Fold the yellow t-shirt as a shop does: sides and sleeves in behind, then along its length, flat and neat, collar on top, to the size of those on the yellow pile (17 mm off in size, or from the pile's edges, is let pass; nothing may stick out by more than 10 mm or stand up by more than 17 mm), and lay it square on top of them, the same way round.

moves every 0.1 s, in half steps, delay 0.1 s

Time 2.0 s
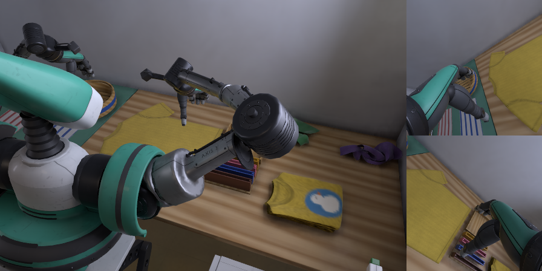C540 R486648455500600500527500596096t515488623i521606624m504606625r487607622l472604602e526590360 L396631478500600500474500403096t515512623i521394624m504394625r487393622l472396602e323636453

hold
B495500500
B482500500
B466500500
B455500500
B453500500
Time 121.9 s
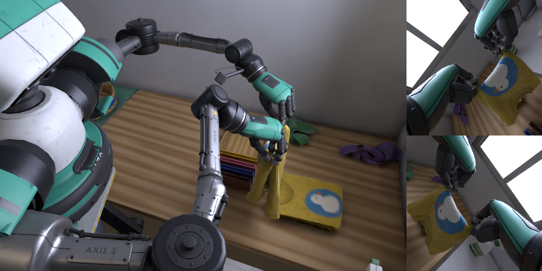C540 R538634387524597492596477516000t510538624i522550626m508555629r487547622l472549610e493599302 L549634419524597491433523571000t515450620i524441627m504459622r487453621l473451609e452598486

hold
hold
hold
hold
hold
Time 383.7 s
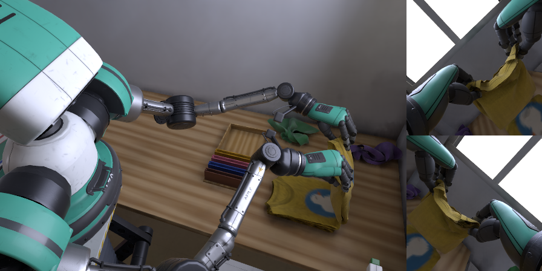C540 R583653381558581496581442504001t514535625i521551626m507551627r488547622l472549609e486641312 L596653415549581469439558554001t518463626i522445627m502449626r487453622l473451609e479648452

R505508496e508488491 L505506496
R506508494e505490491 L506508494
R505508496e501494494 L506508494
R503510495 L506510494
R503510495 L505510496
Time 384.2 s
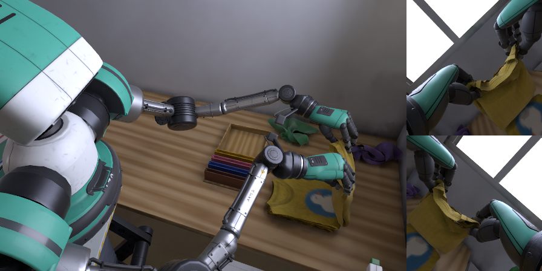C540 R584655380558581496581442503001t514535625i521551626m507551627r488547622l472549609e487639311 L598656414549581469439558554001t518463626i522445627m502449626r487453622l473451609e480648450

R506510494 L505510496
R506510494 L505508496
R506508494 L505508496
R505508496 L503508495
R502506497 L503506495
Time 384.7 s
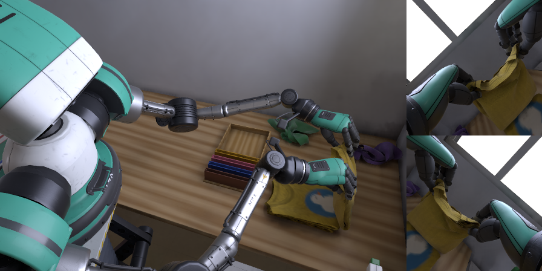C540 R586658379558581496581442504001t514535625i521551626m507551627r488547622l472549609e487640310 L599658413549581469439558554001t518463626i522445627m502449626r487453622l473451609e480648448

hold
hold
R500498500
hold
hold
hold
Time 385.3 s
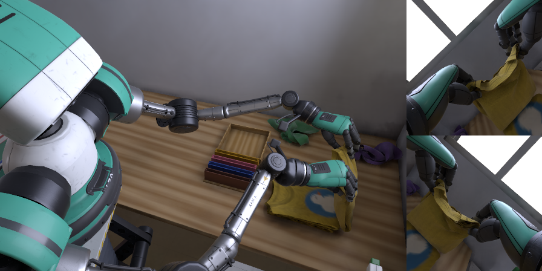C540 R586658378558581496581442504001t514535625i521551626m507551627r488547622l472549609e487640310 L600659412549581469439558554001t518463626i522445627m502449626r487453622l473451609e481648448

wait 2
R495502502 L495502502
R491504504 L491504504
R487506507 L487506507
R485506506 L484506507
R483508506 L484508507
R483510506 L483508506
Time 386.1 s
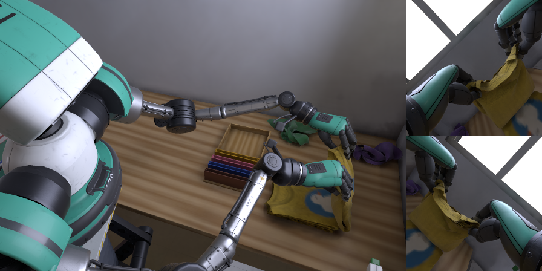C540 R584660380558581496581442504001t514535625i521551626m507551627r488547622l472549609e486641310 L597661413550581469439558554001t518463626i522445627m502449626r487453622l473451609e478650450

R482510508 L482510508
R482510508 L482510508
R479512509 L482510508
R480514507 L481512510
R482514508 L479514509
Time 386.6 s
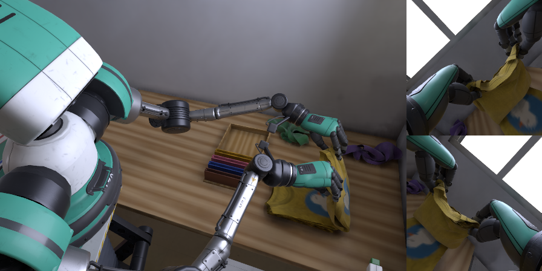C540 R579663382559581496581442504001t514535625i521551626m507551627r488547622l472549609e485644310 L593663415550581469439558554001t518463626i522445627m502449626r487453622l473451609e474652452

R481512510 L482514508
R481512510 L482514508
R480514507 L481514510
R482514508 L482514508
R482514508 L483514506
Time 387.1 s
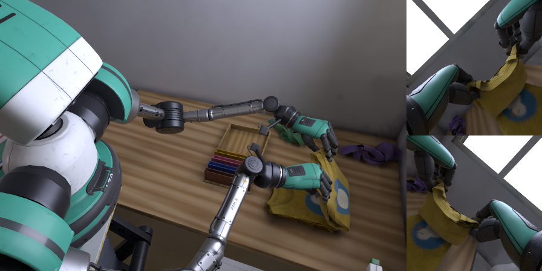C540 R573667384558581496581442504001t514535625i521551626m507551627r488547622l472549609e483647311 L587668418550581469439558554001t518463626i522445627m502449626r487453622l473451609e467655455

R484514507e498504499 L484514507
R485514506e498502499 L484514507
R486512504 L485512506
R487510507 L488510505
R488510505 L488510505
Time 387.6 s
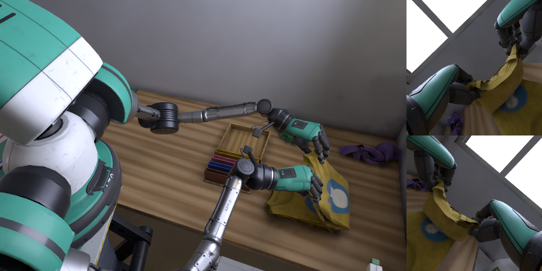C540 R570670386559581496581442504001t514535625i521551626m507551627r488547622l472549609e482649311 L583671420550581469439558554001t518463626i522445627m502449626r487453622l473451609e464657457

R491508504 L491508504
R495504502 L496504503
hold
R500500500
hold
hold
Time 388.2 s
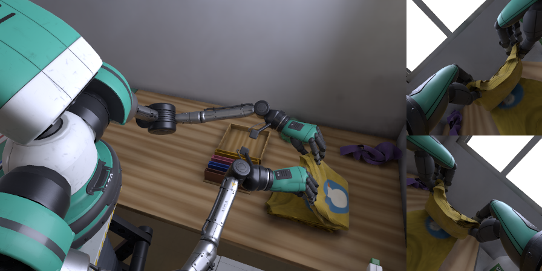C540 R568672387558581495581442504001t514535625i521551626m507551627r488547622l472549609e481650311 L582673420550581469439558554001t518463626i522445627m502449626r487453622l473451609e462658457

hold
R495504502 L495504502
R491508504 L491508504
R487510507 L488510505
R487510507 L487510507
R485514506 L485514506
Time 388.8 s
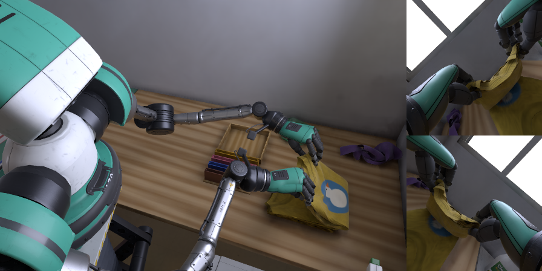C540 R566674388558581496581442504001t514535625i521551626m507551627r488547622l472549609e480650311 L580675421550581469439558554001t518463626i522445627m502449626r487453622l473451609e461658458

R485516506 L485516506
R484518507 L484518507
R484518507 L484518507
R484518507e499502502 L484520507
R484520507e503498499 L484520507
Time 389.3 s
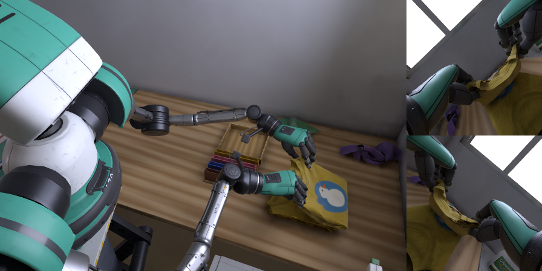C540 R562679389558581495581442504001t514535625i521551626m507551627r488547622l472549609e478653312 L576680423550581469439558554001t518463626i522445627m502449626r487453622l473451609e456660459

R484522507e503496499 L484522507
R485522506e502496501 L485522506
R485522506e501496503 L485522506
R485522506e501498503 L487522507
R487522507e503498504 L489522508
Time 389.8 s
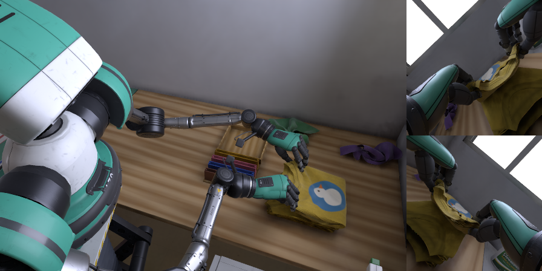C540 R558685391559581495581441504001t514535625i521551626m507551627r488547622l472549609e479652312 L572685425550581469439558554001t518463626i522445627m502449626r487453622l473451609e452662458

R488522505e503498504 L488522505
R490522506e500502504 L489522503
R491520504e494504506 L491520504
R491520504e493506505 L493518505
R492516502 L494516503
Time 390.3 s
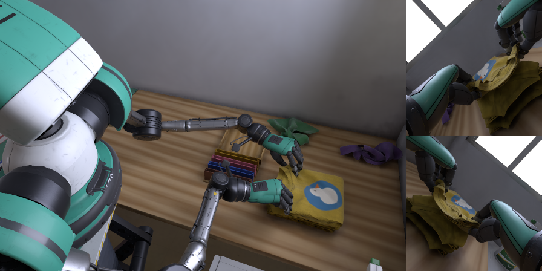C540 R555691393559581495581442504001t514535625i521551626m507551627r488547622l472549609e479652314 L569691426550581469439558554001t518463626i522445627m502449626r487453622l473451609e449664458

R492516502 L492518502
R494512503 L494512503
L497508501
hold
R500502500 L500502500
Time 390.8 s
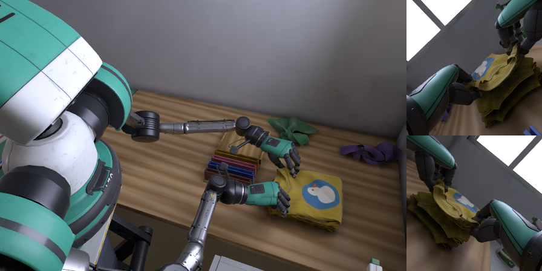C540 R554694393559581495581441504001t514535625i521551626m507551627r488547622l472549609e477653315 L568695427550581469439558554001t518464626i522445627m502449626r487453622l473451609e448665457

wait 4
R500498500 L501500498
R503498499t504529487i499487494m498491494r499505500l499504501 L501498498t500468486i498517493m503507496r500495500l498496501
R504496500t502508495i500505499m498507498r499513501l498515501 L504496497t498492495i499499498m501492499r499487501l498487501
R504494500t501488499i500517500m498518498r499523501l499523501 L504494497t497514499i499482500m501484500r499477502l500479501
R506492501t501482500i499520500m499520499r500523501l501519500 L505492496t496519499m501480499r500477501l501477499
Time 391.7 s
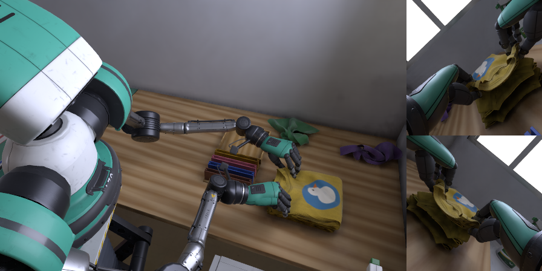C540 R554693393558581495581442504003t515537623i521555626m505555626r487556623l470558610e478653315 L568694427549581469439558555005t518463625i522442626m503444626r487445623l471442610e448665457

R507492499t500480501i499520499m499517499r501514499 L505492496t497521500i499483498m501483499r501486499l501486499
R504492500t500491501i500509500m499508500r501506498l502507499 L503494495t499509500i500493499m501491500r501493498l501493499
R504494500 L502494497t500502500i500498499m500497500
R504496500r500501500 L504496497
R504496500i500499500 L504496497m500501500
